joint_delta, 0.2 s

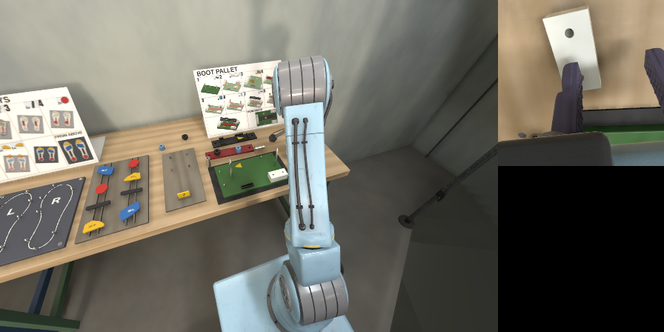R joints 8 35 -19 100 -16 46 51, 546 -243 910, 2 -26 -97, -99 -11 1, 46. Torso joints 460. Camera 15 158 1448, 65 -23 -73, -34 -94 0

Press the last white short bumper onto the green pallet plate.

R501523503461501520497500
